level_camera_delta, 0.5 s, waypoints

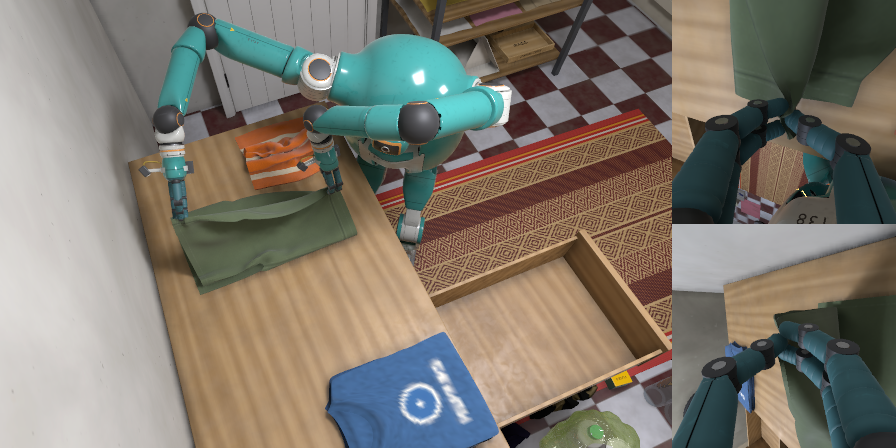R -421 1069 659, 5 66 -75, -30 72 62, 0, tips 0 -5 144, 12 4 147, -12 1 146. L -40 1187 816, 13 96 -24, -43 28 86, 0, tips 0 9 145, 12 -4 146, -12 -5 145. Base. Camera 2103, -2 86 50, 100 2 0

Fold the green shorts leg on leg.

R476534536488501496500t500522487i500478487m500483490 L498505503497500499500t500476485i500518491m500516492 B500500500
